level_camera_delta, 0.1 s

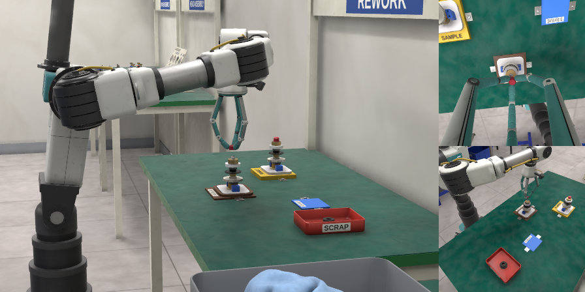R 36 390 2039, 0 100 -1, -40 -1 -91, 13, tips 0 -12 199, 12 7 199, -12 7 199. Camera 533, 0 19 98, 100 0 0

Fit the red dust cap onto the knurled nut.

R501511503501496499487t500506498i491495497m508495497
